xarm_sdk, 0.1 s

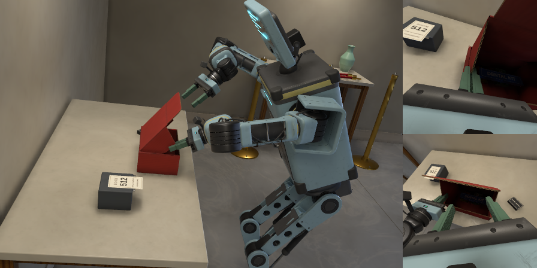R 469 -65 1062, 68 35 -64, 50 -86 7, 72. L 519 105 919, 88 5 -48, 7 -100 2, 2. Base. Camera 558 1504 1627, -9 -91 -41, -99 3 15
right.set_servo_cartesian([469.0, -64.6, 1061.9, 174.2, -49.9, 34.7])
right.set_gripper_position(559)
left.set_servo_cartesian([519.4, 104.7, 918.7, 177.4, -61.6, 6.2])
left.set_gripper_position(18)
base.move(0.0, 0.0, 0.0)

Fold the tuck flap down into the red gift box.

right.set_servo_cartesian([471.5, -50.5, 1090.2, 173.2, -47.5, 44.5])
left.set_servo_cartesian([519.4, 105.2, 917.3, 177.2, -60.9, 6.4])
left.set_gripper_position(0)
